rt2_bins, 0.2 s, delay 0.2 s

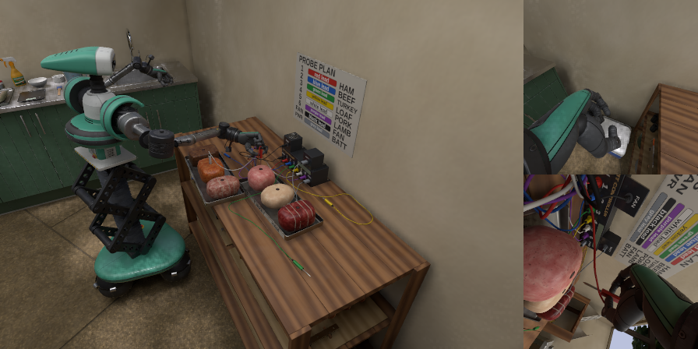R 378 -713 189, -33 -92 -22, 94 -34 -1, 1, tips 20 35 107, 18 56 109, 6 45 62, -10 44 55, -22 42 50. L 538 210 244, 17 -57 -81, -94 -33 3, 11, tips 18 -29 106, 17 -66 108, 6 -44 74, -10 -40 66, -22 -40 59. Base. Camera -492 -1502 905, 60 55 -57, 67 -74 0

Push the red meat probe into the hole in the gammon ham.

0 128 128 123 128 128 128 254 128 128 128 128 128 128 128 128 128 128 128 128 128 128 128 128 128 128 128 128 128 225 128 128 128 128 128 128 128 128 128 128 128 128 128 128 128 128 128 128
